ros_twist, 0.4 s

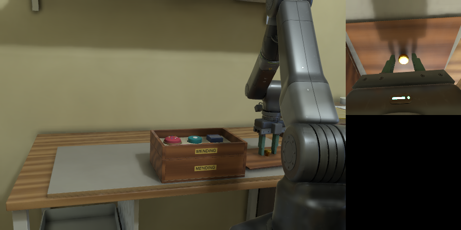R 465 -324 42, 0 0 -100, -16 -99 0, 46. Base. Camera -307 580 421, 82 -52 -22, -53 -85 4

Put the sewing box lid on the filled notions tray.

twist: {linear: {x: -0.001, y: 0.001, z: -0.004}, angular: {x: 0.00, y: 0.00, z: 0.00}}
gripper: {position: 0.006}
cmd_vel: {linear: {x: 0.000, y: 0.000}, angular: {z: 0.000}}
